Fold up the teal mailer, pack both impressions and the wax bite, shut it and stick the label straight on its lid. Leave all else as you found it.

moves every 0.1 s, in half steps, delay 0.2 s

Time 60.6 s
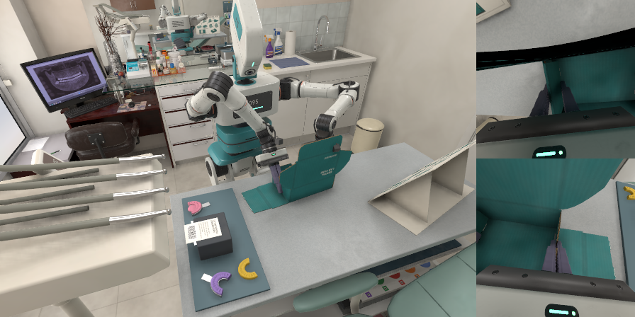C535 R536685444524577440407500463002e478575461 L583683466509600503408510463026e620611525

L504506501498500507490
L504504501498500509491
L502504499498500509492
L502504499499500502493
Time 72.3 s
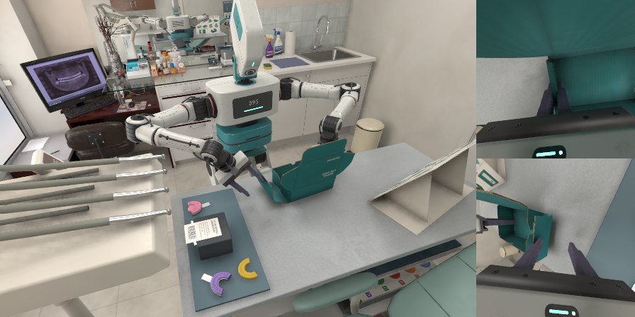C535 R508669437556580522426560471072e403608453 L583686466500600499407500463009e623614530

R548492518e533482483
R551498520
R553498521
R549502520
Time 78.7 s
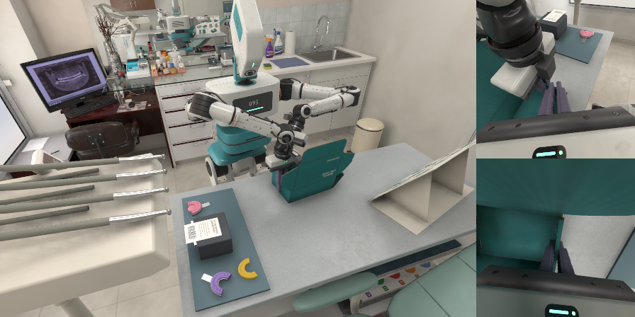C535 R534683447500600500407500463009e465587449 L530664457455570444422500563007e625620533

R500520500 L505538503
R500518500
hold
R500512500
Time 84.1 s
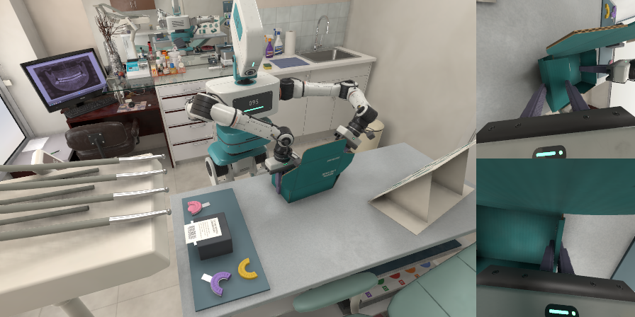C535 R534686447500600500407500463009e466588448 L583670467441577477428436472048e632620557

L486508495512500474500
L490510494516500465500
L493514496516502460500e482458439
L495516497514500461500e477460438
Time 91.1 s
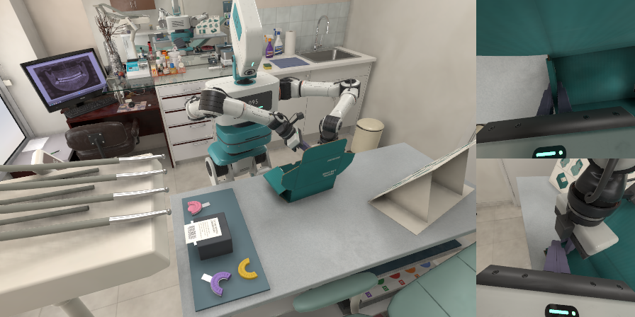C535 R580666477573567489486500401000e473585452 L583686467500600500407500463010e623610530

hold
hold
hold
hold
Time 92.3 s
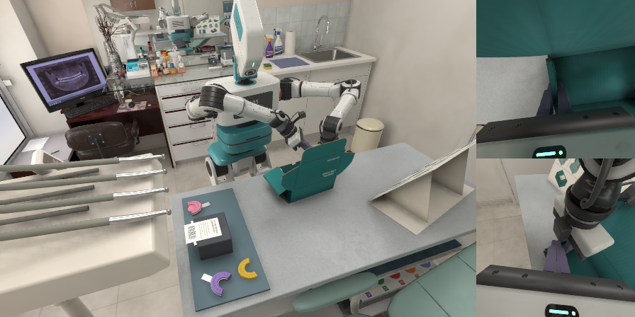C535 R579664475571569489484501401000e472583453 L583686467500600500407500463010e623610530

R444508469501550504500e504488509
R451510463502558506500e525488516
R454508458502560506500e532488518
R457506454503560505500e530490519
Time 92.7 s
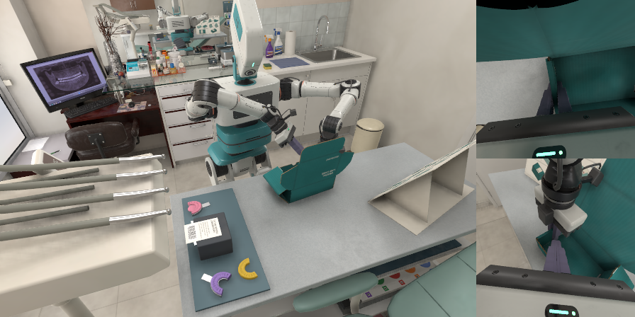C535 R566663470563572470457500410006e468578454 L583686467500600500407500463010e623610530

R460504451503558505500e527492518
R462504450503558505500e527496516
R462506450503556503500e526500512
R461516446502546501500e510508497
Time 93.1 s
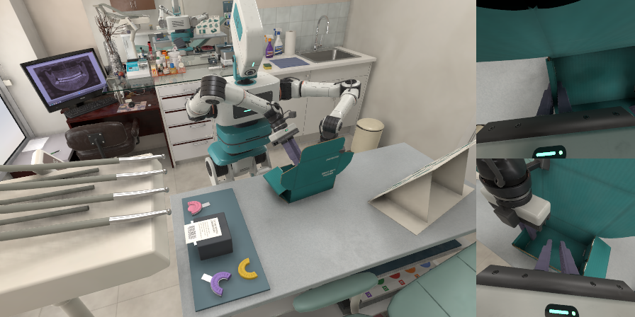C535 R557664460542575448422500437020e473576458 L583686467500600500407500463010e623610530

R458526445502532501508e494512487
R458522457502516501500e477508483
R458510474e467498486
R460502484
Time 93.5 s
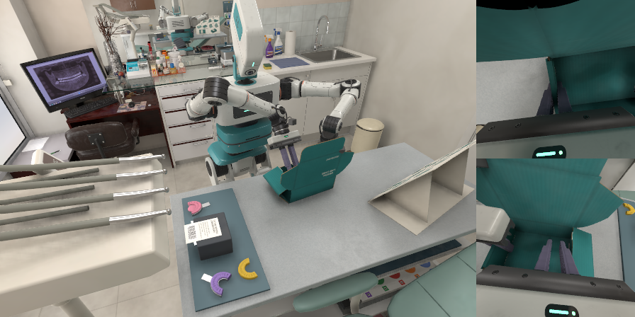C535 R548668448524577440407500463020e476577458 L583686467500600500407500463010e623610530

R463502485
R465504486
R470506487
R481520493
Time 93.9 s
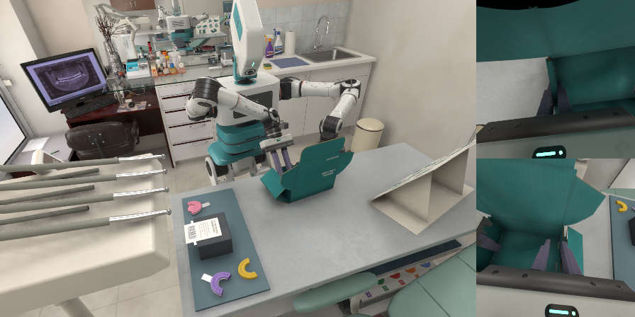C535 R539668445524577440407500463028e468577455 L583686467500600500407500463010e623610530

R493536498500500500494
R500544500
R500542500500500500492e522520496
R500526500
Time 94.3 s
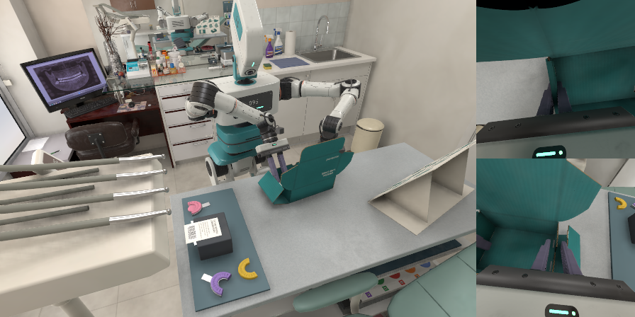C535 R536672443524577440407500463028e466579453 L583686467500600500407500463010e623610530

R501508502500500500492
hold
R500500500500500500495
hold
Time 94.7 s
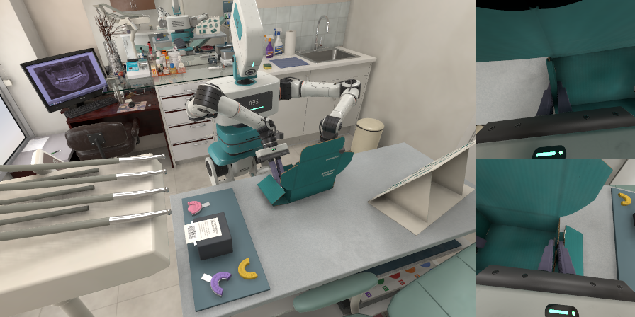C535 R536678443524576440407500464012e469582452 L583686467500600500407500463010e623610530

R500500500500500500497
hold
R500502500
R500508500
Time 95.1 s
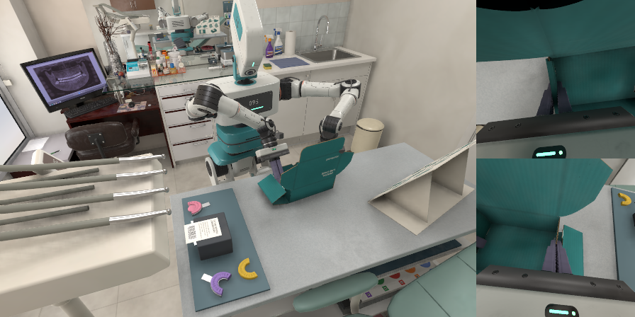C535 R536678443524576440407500464002e469582452 L583686467500600500407500463010e623610530

R500514500
R500516500
R500520500
R500528500
R499536498
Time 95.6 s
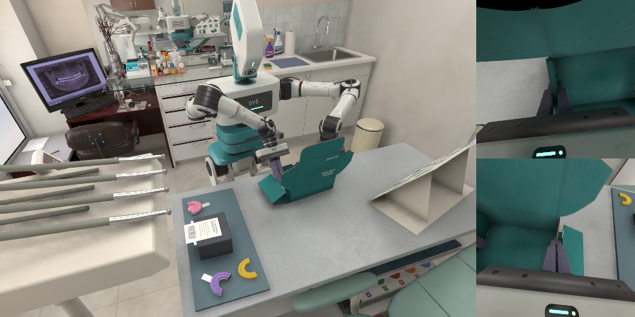C535 R536678444524576440407500463002e469582452 L583686467500600500407500463010e623610530

R498544499
R498544501
R499540502
hold
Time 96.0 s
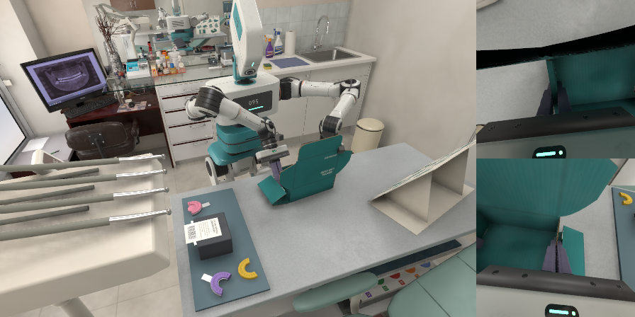C535 R536680443524576439407500463003e470584452 L583686467500600500407500463010e623610530

hold
hold
hold
L499502498500500500510
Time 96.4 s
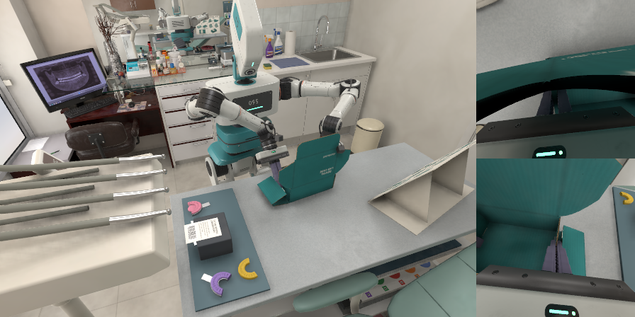C535 R536681443524575439407500463002e470585451 L583686467500600500407500463010e623610530

L499502498500500500505
hold
hold
hold
hold
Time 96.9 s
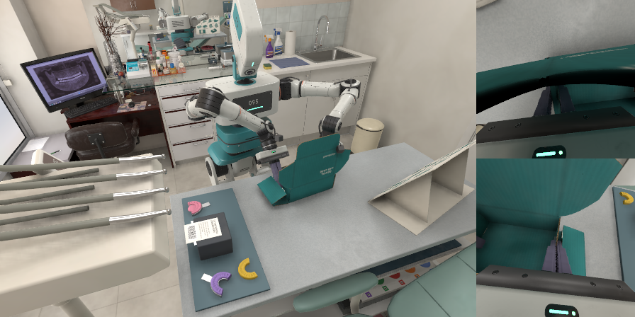C535 R536681443524575439407500463002e470585451 L583686467500600500407500463015e623610530

L503496495
L504484493
L504474493
L503468495
L501472498
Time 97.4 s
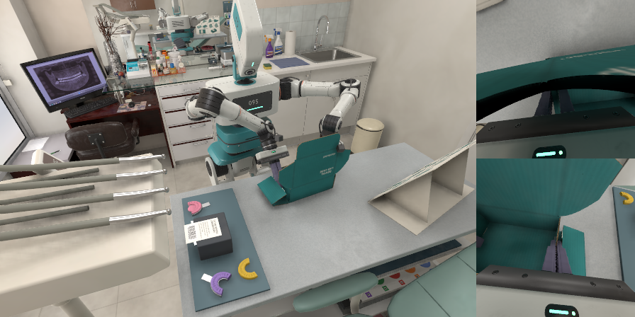C535 R536681443524575439407500463002e470585451 L583685467500600500407500463015e623610530

L501486498
hold
hold
L501504496500500500485
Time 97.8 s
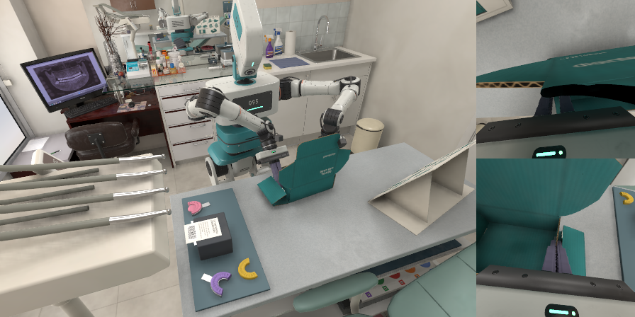C535 R536681443524575439407500463002e470585451 L583679467500600499407500463015e623607530

hold
L501502498
hold
hold
hold
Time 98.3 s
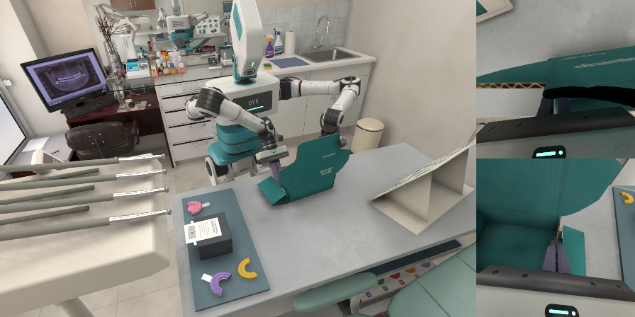C535 R536681443524575439407500463002e470585451 L583679466500600499407500463009e623607530

R498530501
R498524501
R498520501 L499506498
R498516501 L499512498
R498514501 L501520498
L501528498
L501536498
L501544498
L501552498
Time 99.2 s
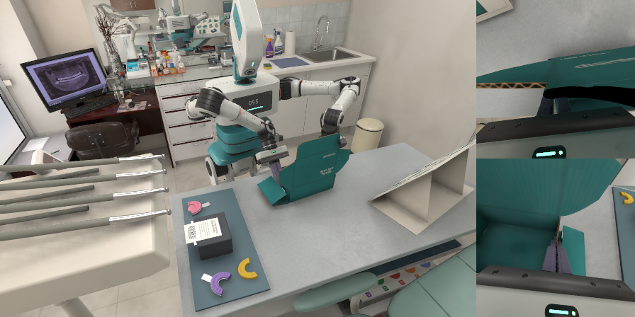C535 R536681443524575439407500464002e470585451 L583679466500600499407500463009e623607530

L499556498502500501500
L500552500
hold
hold
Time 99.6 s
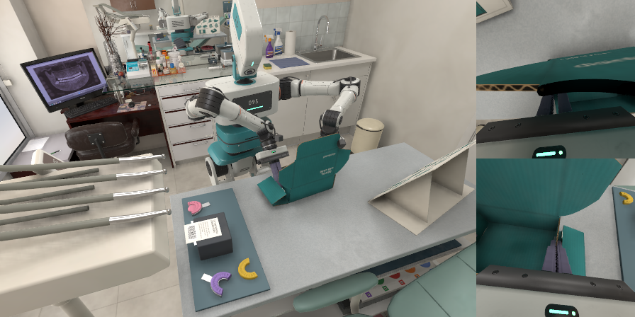C535 R536681443524575439407500464002e470585451 L584681466501600498407501463010e623608530

hold
L500530500
L501518502505500503511
L500510500
R498512501505500503513 L498502501
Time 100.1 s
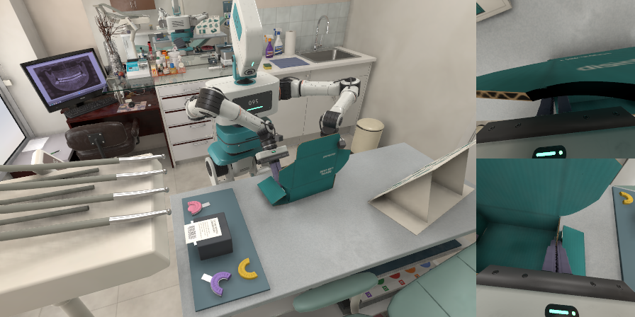C535 R536681443524575439407500464002e470585451 L584681466501600498407500463009e623609530

R498508501
R498502501 L502498499
L502500499
hold
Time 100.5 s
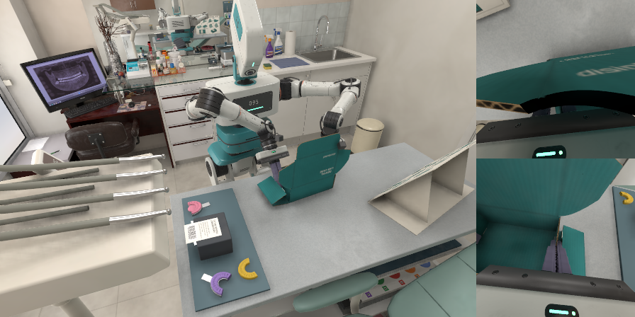C535 R536681444524576439407500463010e470584452 L583682466500600500407500463020e623609530

hold
hold
hold
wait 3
R499502498e503496503
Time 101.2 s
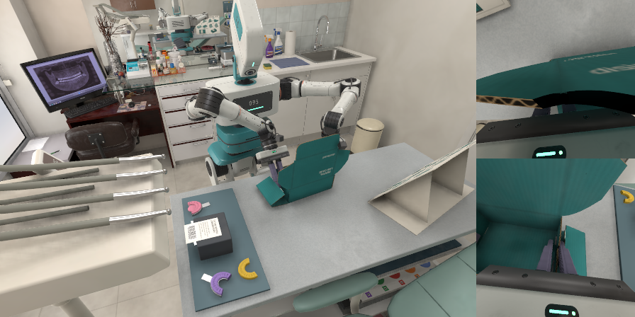C535 R536681444523577440407500464015e470584451 L584681466500600500407500463020e623609530

hold
R500502500
hold
L500502500500500500492
L500510500
L500518500
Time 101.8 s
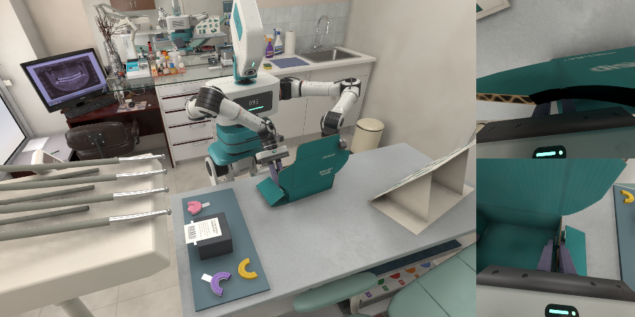C535 R536681443523577440407500464015e470584452 L584681466500600500407500463020e623609530

L500514500
R500496500 L502506501500500500495
R500468500
R500436500 L500502500500500500497
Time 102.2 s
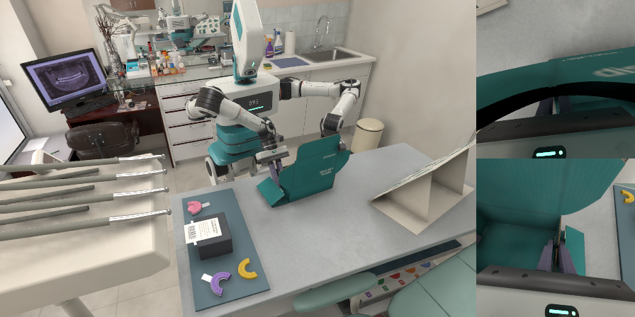C535 R536681443523577440407500464015e470584452 L583684466500600500407500463012e623610530

R499420498e463454518 L500508500
R499422498501500498500e457456518 L500512500500500500497
R498438501516496492500 L500514500500500500497
R495456503533490483540 L500514500500500500497
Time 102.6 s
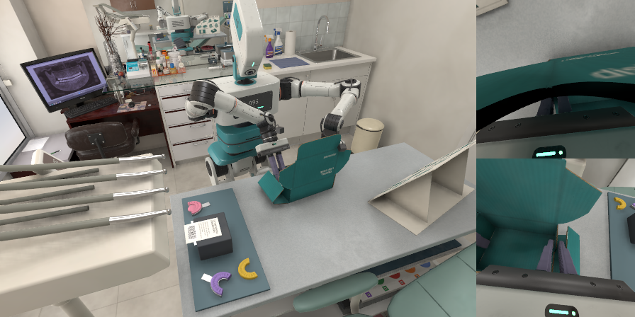C535 R536670444523577440407500463015e464577454 L584684466500600500407500463009e623610530

R486470502541486477540 L500514500499500498497
R480480501547484475540 L500514500500500500497
R475490498550484476540
R472498497550486478540
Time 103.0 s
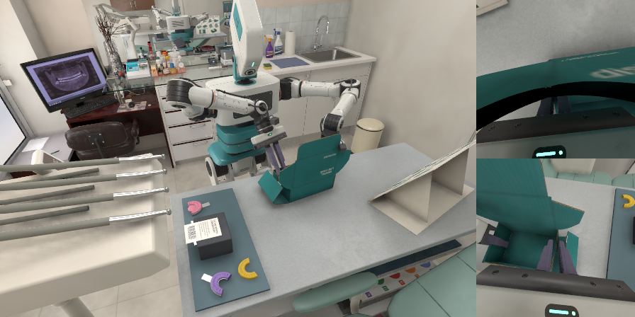C535 R534658444536584458410518459021e442577451 L584684466500600500407500463009e623610530

R469506494551486480527
R471508491549484483500 L500514500500500500497
R470512487545486484500 L500514500500500500497
R470516487540488487500
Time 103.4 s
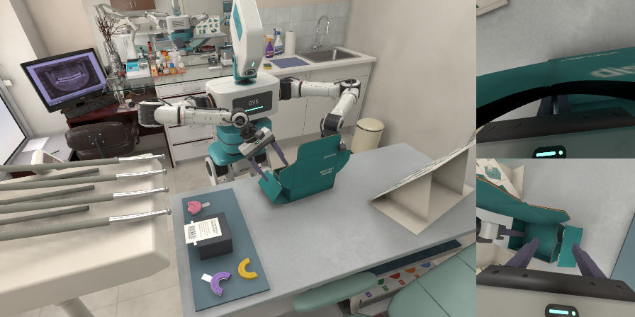C535 R529657444551585491419545462088e417594449 L584684466500600500407500463009e623610530

R480512493523492492500 L500514500500500500497
L500514500500500500497
L500514500500500500497
R502500499 L500514500500500500497
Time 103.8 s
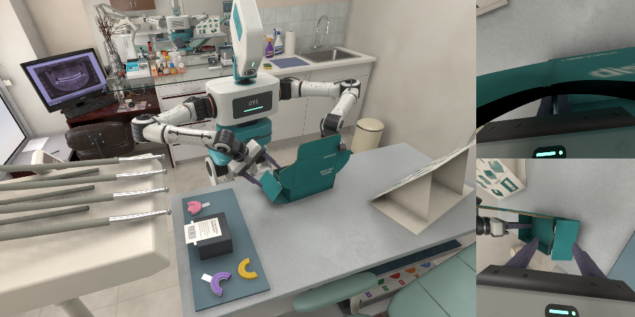C535 R522660441560576523429565472088e410606449 L584684466500600500407500463009e623610530

R502506499501500502508 L500514500500500500497
R504536501e505504497 L500514500500500500497
R507566504e509514494 L500514500500500500497e500498500
R514574507500498500500e512520491 L500514500500500500497
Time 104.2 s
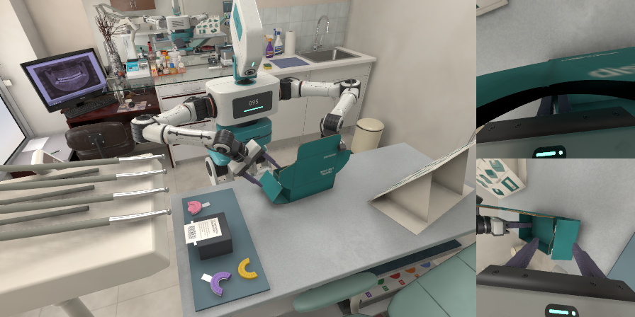C535 R522660442560576523429564472088e410606449 L584684466500600500407500463009e623610530

R520566507
R525544508
R527520509
R525498508
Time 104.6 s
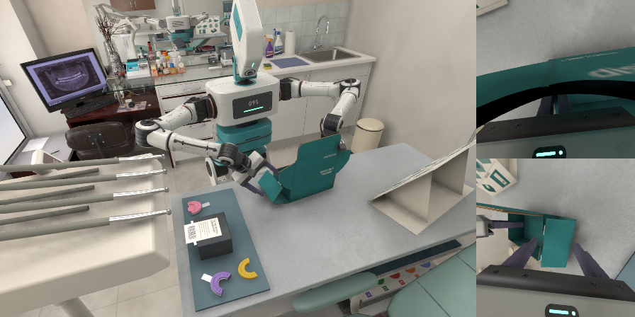C535 R525674443560577524429564471096e413610447 L584684466500600500407500463009e623609530

R520484505500502500497 L500514500500500500497
R516476504 L500514500500500500497
R514476507
R514480505500500500491
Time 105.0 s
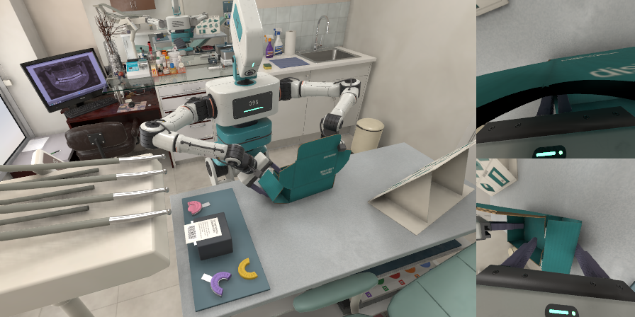C535 R530675445560577523429564472096e417610445 L584684466500600500407500463009e622609530

R514486505500498500460
R516492504500498500461
R520496507
R525498508500500500500
